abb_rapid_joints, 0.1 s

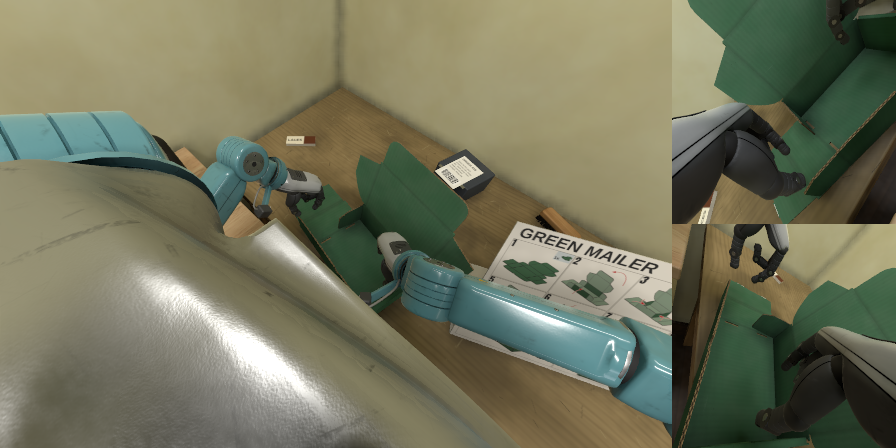R joints 68 3 -109 105 23 -62 73, 306 124 116, 1 1 -100, 66 75 1, 40, tips 15 9 124, 15 84 126, 6 44 75. L joints -22 16 27 128 42 -79 -28, 290 353 112, -5 2 -100, -95 32 5, 17, tips 15 -24 125, 15 -69 125, 7 -43 74. Torso joints 417. Base. Head 45 60. Camera 83 47 657, 36 36 -86, 71 -71 0
T_ROB_R: MoveAbsJ [68.1,3.3,-109.0,104.5,23.5,-62.3,72.7], vmax, fine, tool0;
T_ROB_R: g_MoveTo 39.8;
T_ROB_R: Set_thumb [15.3,9.0,124.4];
T_ROB_R: Set_index [15.5,83.9,125.6];
T_ROB_R: Set_middle [6.1,43.6,74.8];
T_ROB_L: MoveAbsJ [-22.1,15.7,27.0,128.1,42.1,-78.9,-28.4], vmax, fine, tool0;
T_ROB_L: g_MoveTo 17.0;
T_ROB_L: Set_thumb [15.3,-24.2,124.6];
T_ROB_L: Set_index [15.1,-68.8,125.3];
T_ROB_L: Set_middle [6.5,-43.4,74.2];
Set_torso [416.7];
Set_base [0.0,0.0,0.0];
Set_head [44.9,59.7];

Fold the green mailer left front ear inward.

T_ROB_R: MoveAbsJ [64.0,-1.1,-107.2,100.7,21.1,-69.9,78.4], vmax, fine, tool0;
T_ROB_R: g_MoveTo 39.9;
T_ROB_R: Set_thumb [15.1,9.9,124.3];
T_ROB_R: Set_index [15.4,83.4,125.6];
T_ROB_R: Set_middle [6.1,43.8,75.1];
T_ROB_L: MoveAbsJ [-22.1,15.7,26.9,128.0,42.1,-78.8,-28.5], vmax, fine, tool0;
T_ROB_L: Set_thumb [15.6,-24.3,124.4];
T_ROB_L: Set_index [15.2,-69.3,125.1];
T_ROB_L: Set_middle [6.4,-44.3,74.1];
Set_base [0.0,0.1,0.0];
